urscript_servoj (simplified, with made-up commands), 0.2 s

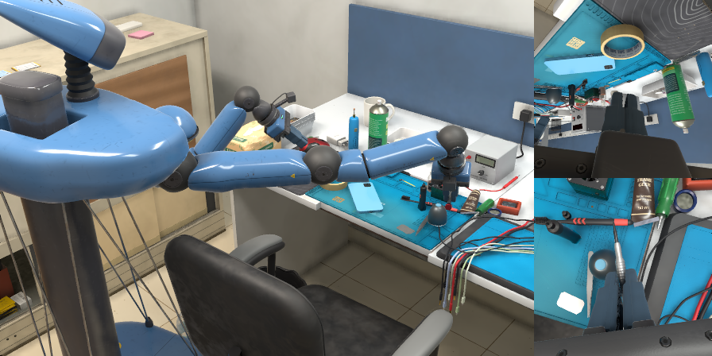R joints 59 83 23 22 -95 114, 517 -789 863, 40 5 -92, 19 -98 3, 9. L joints -50 56 84 0 -95 160, 543 -327 916, 46 -54 -70, 87 43 24, 4. Torso joints 362. Base. Camera -1008 -1149 1774, 74 46 -49, 50 -86 -4
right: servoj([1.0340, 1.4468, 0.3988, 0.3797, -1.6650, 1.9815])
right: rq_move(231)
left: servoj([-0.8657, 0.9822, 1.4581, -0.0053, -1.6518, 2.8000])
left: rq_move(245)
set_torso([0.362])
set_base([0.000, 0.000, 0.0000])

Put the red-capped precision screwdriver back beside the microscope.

right: servoj([1.0517, 1.4325, 0.3660, 0.3715, -1.6059, 2.0704])
right: rq_move(238)
left: servoj([-0.8657, 0.9829, 1.4561, -0.0047, -1.6516, 2.7992])
left: rq_move(237)
set_base([0.000, 0.000, 0.0006])
